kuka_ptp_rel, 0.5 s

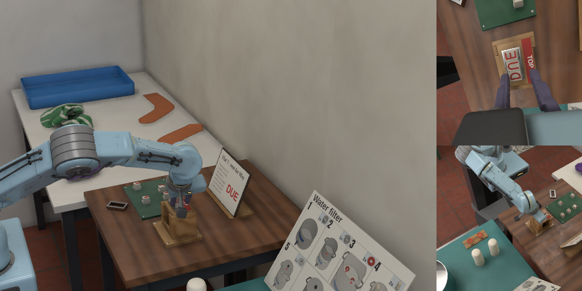R joints 51 54 60 94 -38 65 -99, 586 -67 118, 0 46 -89, 100 -3 -1, 32. Torso joints 521. Base. Camera 96 -1497 991, 36 83 -42, 91 -41 -1

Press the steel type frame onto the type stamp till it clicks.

PTP_REL {A1 2.59, A2 -7.26, A3 4.00, A4 12.34, A5 -2.70, A6 -17.17, A7 7.64}
GRIP(46.4)
